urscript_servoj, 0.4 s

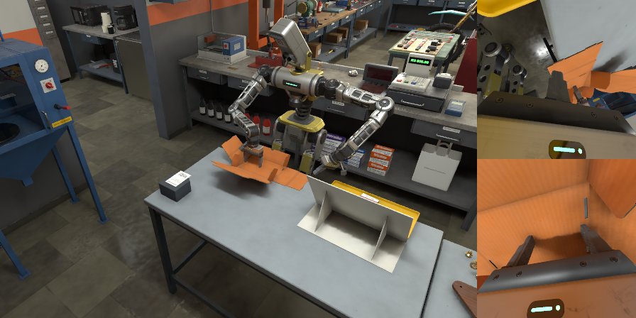R joints 51 14 -69 83 51 -94 57, 436 -34 815, 1 0 -100, 6 -100 0, 90. L joints 70 88 -107 107 127 -35 49, 347 320 849, 24 -59 -77, 82 -30 48, 0. Torso joints 443. Base. Camera 1669 894 1883, -63 -53 -56, -63 78 -3
servoj([0.8829, 0.2467, -1.1974, 1.4561, 0.8877, -1.6356, 0.9983]) # right
rq_move(47) # right
servoj([1.2130, 1.5280, -1.8686, 1.8630, 2.2203, -0.6147, 0.8518]) # left
rq_move(255) # left
set_torso([0.443])
set_base([0.000, 0.000, 0.0000])

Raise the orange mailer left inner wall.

servoj([0.8685, 0.2461, -1.2056, 1.4365, 0.8816, -1.6092, 0.9862]) # right
rq_move(46) # right
servoj([1.0862, 1.3553, -1.9303, 1.7297, 2.3885, -0.4491, 0.6517]) # left
rq_move(254) # left
set_base([0.000, 0.000, 0.0001])
